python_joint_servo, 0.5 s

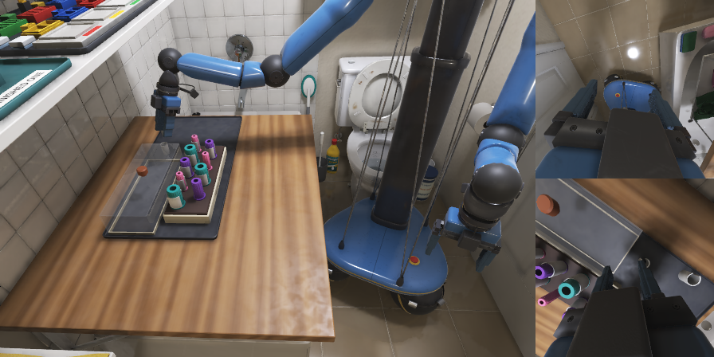R joints 61 41 65 14 -89 -38, 442 -752 123, 35 -13 -93, -36 -93 0, 46. L joints -9 15 98 0 -113 9, 510 150 55, 0 0 -100, 0 -100 0, 94. Torso joints 668. Camera 1078 -10 683, -66 -37 -66, -46 89 -4
right.servo_j([1.059, 0.712, 1.131, 0.238, -1.545, -0.661])
right.gripper.move(0.046)
left.servo_j([-0.152, 0.257, 1.708, 0.000, -1.965, 0.152])
left.gripper.move(0.094)
torso.move(0.668)

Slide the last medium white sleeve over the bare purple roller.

right.servo_j([1.097, 0.693, 1.138, 0.140, -1.434, -0.343])
